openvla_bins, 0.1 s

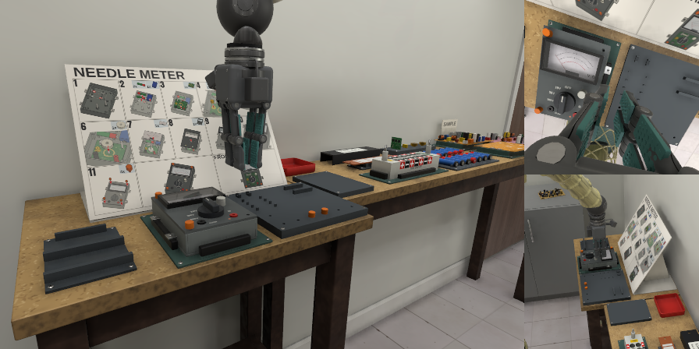R -32 -32 570, -3 97 26, 84 -12 53, 20. Camera 219, 2 -97 -26

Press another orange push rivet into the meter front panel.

147 131 128 128 128 128 44
